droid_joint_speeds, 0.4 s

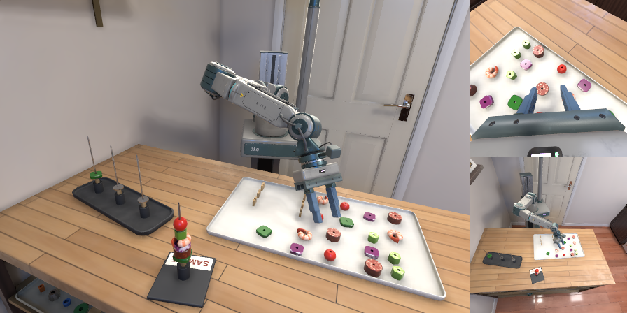R joints 40 71 78 97 -92 46 -146, 707 108 67, 50 27 -82, 48 -88 0, 47. Torso joints 546. Camera 1259 -88 471, -90 -5 -42, -7 100 3

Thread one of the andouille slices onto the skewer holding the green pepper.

[-0.09, 0.01, -0.02, -0.05, -0.02, -0.02, 0.01, 0.58, 0.000]
